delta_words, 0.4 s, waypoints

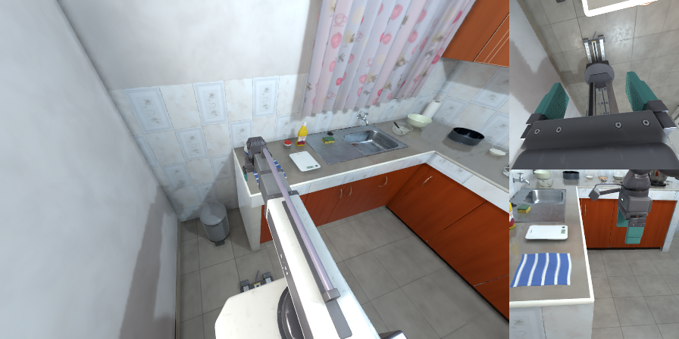R 5 600 620, 0 100 0, 95 0 30, 94. Camera 1747, 0 67 74, 100 0 0

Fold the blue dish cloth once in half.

R right 5 up 1 away 51 tipaway 7 cw 1 tipleft 2 close 44
